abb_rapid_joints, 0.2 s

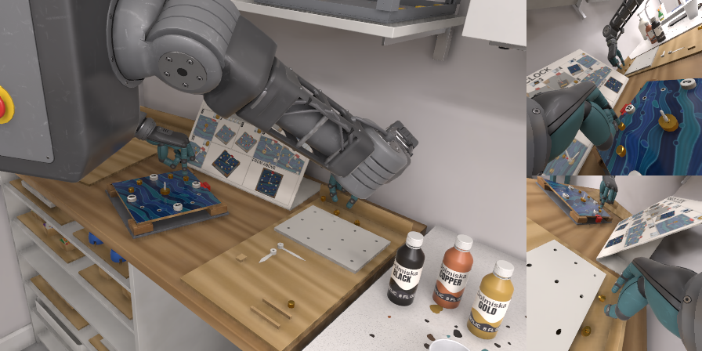R joints 30 48 -27 56 93 -69 -81, 547 -468 951, 0 0 -100, 50 87 0, 16, tips 16 25 124, 15 68 126, 6 43 74, -10 41 66. L joints 53 23 -80 67 114 -33 -69, 559 -31 960, 7 -32 -95, -19 93 -32, 0, tips 21 -44 80, 18 -48 125, 7 -44 74, -10 -40 66. Torso joints 621. Base. Camera -503 -438 1522, 88 15 -45, 20 -98 6
T_ROB_R: MoveAbsJ [30.0,48.5,-27.1,55.8,92.6,-68.9,-80.9], vmax, fine, tool0;
T_ROB_R: g_MoveTo 15.5;
T_ROB_R: Set_thumb [15.5,25.4,124.4];
T_ROB_R: Set_index [15.5,68.4,125.7];
T_ROB_R: Set_middle [6.1,43.5,74.3];
T_ROB_R: Set_ring [-9.6,40.5,65.5];
T_ROB_L: MoveAbsJ [53.2,23.2,-80.5,67.3,114.4,-33.0,-68.9], vmax, fine, tool0;
T_ROB_L: g_MoveTo 0.0;
T_ROB_L: Set_thumb [20.9,-44.2,80.2];
T_ROB_L: Set_index [17.6,-47.6,124.5];
T_ROB_L: Set_middle [6.6,-43.8,74.4];
T_ROB_L: Set_ring [-9.7,-40.3,66.2];
Set_torso [621.4];
Set_base [0.0,0.0,0.0];

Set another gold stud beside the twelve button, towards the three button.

T_ROB_R: MoveAbsJ [30.1,48.4,-27.2,55.8,92.5,-68.8,-80.7], vmax, fine, tool0;
T_ROB_R: g_MoveTo 15.7;
T_ROB_R: Set_thumb [15.4,25.4,124.4];
T_ROB_R: Set_index [15.3,68.1,125.7];
T_ROB_R: Set_middle [5.7,43.7,74.0];
T_ROB_R: Set_ring [-9.5,40.5,65.6];
T_ROB_L: Set_thumb [20.9,-44.3,80.0];
T_ROB_L: Set_index [16.9,-48.3,124.1];
T_ROB_L: Set_middle [6.7,-43.8,74.4];
T_ROB_L: Set_ring [-9.9,-39.8,67.0];
